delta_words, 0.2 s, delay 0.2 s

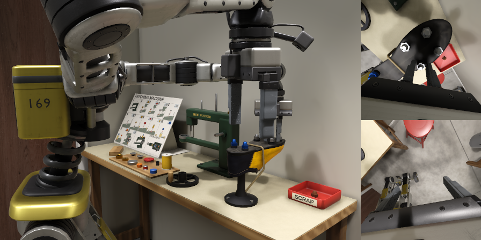R 113 98 536, 0 100 0, 23 0 -97, 110. L 288 234 1019, 0 100 0, 99 0 -17, 27. Base. Camera 426, 0 17 99, 100 1 0

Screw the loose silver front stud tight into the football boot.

R right 0 L near 1 ccw 49 B500500500
